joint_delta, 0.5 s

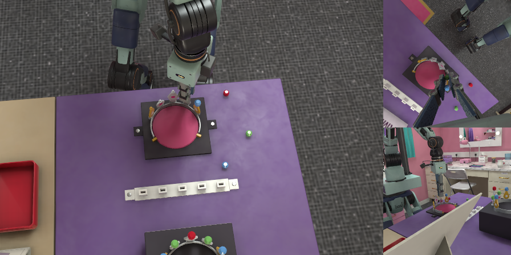R joints 10 22 29 120 -15 42 -44, 423 107 83, 0 0 -100, -96 29 0, 13. Torso joints 301. Camera 866 126 947, -38 0 -93, -11 99 4

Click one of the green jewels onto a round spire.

R495510495504492487507487
